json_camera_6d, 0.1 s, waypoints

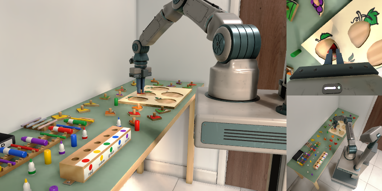R -15 -27 1431, -1 97 24, 79 -14 60, 11. Base. Camera 369, 1 -97 -24
{"arm": {"position": [-0.015, -0.027, 1.431], "rotation": [-0.615, -0.193, 0.764, 0.788, -0.140, 0.599], "gripper": 0.011}, "base": [0.000, 0.000, 0.000]}

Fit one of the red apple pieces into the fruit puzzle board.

{"arm": {"position": [-0.015, -0.026, 1.430], "rotation": [-0.615, -0.194, 0.764, 0.788, -0.141, 0.599], "gripper": 0.000}, "base": [0.000, 0.000, 0.000]}
